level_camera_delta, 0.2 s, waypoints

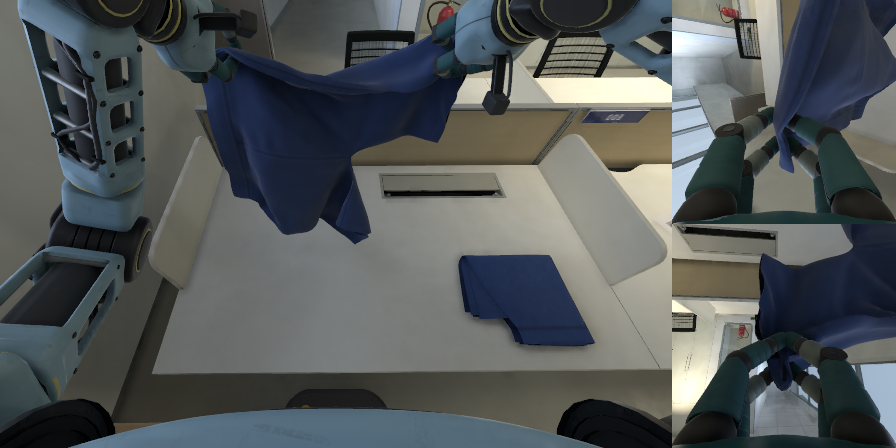R 172 192 429, -6 64 77, -100 0 -8, 0, tips 19 -2 131, 19 6 132, -19 8 130, -19 -9 130. L -166 191 429, 6 64 77, -6 77 -64, 0, tips 19 -1 129, 19 -14 134, -19 -8 133, -19 7 132. Base. Head 0 55. Camera 1573, 0 82 57, 100 0 0

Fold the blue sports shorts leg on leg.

R500500500500500500501t500529479i500458463m500464471r500537472 L500500500500500500500t500474481i500549461m500543463r500458464 B500500500 E500500
